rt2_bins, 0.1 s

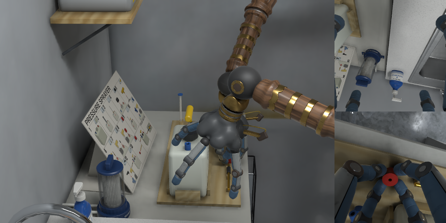R 525 120 35, -1 -1 -100, 8 100 -1, 26, tips 0 -23 179, 23 0 180, 0 23 180, -23 0 180. L 402 543 268, 36 5 -93, -91 23 -35, 195, tips 0 110 179, 110 0 179, 0 -110 179, -110 0 179. Base. Camera -191 1672 1084, 47 -76 -45, -86 -52 -3

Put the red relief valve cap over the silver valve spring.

0 128 128 129 128 128 128 244 128 130 127 124 128 126 128 124 126 131 128 126 128 128 128 128 128 128 0 128 128 128 128 128 128 128 128 128 128 128 128 128 128 128
